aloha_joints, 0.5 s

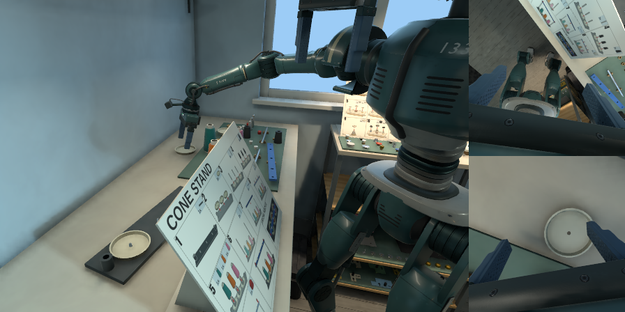R joints 51 78 -70 59 -83 57 -19, 425 -653 884, 24 -2 -97, -7 -100 1, 108. L joints 127 14 -89 93 -53 97 -98, 352 -9 1257, 0 0 -100, 0 -100 0, 110. Torso joints 456. Base. Camera 689 350 1295, -40 -81 -42, -90 43 3
[2.216, 0.236, -1.553, 1.617, -0.932, 1.698, -1.712, 1.00, 0.897, 1.364, -1.226, 1.032, -1.442, 1.003, -0.333, 0.98, 0.456, 0.000, 0.000, 0.000]

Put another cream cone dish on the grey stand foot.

[2.216, 0.237, -1.553, 1.618, -0.932, 1.698, -1.712, 1.00, 0.903, 1.256, -1.223, 0.769, -1.436, 1.074, -0.391, 0.98, 0.456, 0.000, 0.000, 0.000]
